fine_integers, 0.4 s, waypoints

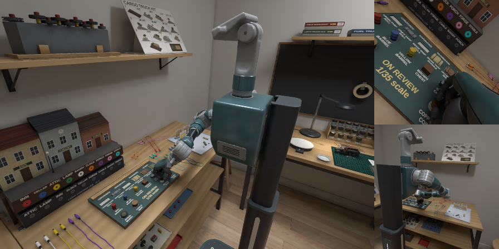R 379 70 30, 0 0 -100, 99 16 0, 6, tips 17 31 107, 18 60 108, 6 44 64, -10 42 57, -22 41 51. Base. Camera -118 651 680, 48 -78 -40, -85 -53 2
37937,6954,2955,-20295,-23927,-10,576,1723,3142,10719,1820,6008,10801,643,4428,6440,-958,4234,5728,-2166,4100,5141,0,0,0

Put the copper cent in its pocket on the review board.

37952,6743,2839,-20299,-23926,-19,0,1691,3512,10488,1898,5566,10587,641,4429,6431,-965,4246,5721,-2141,4102,5128,-13,7,1
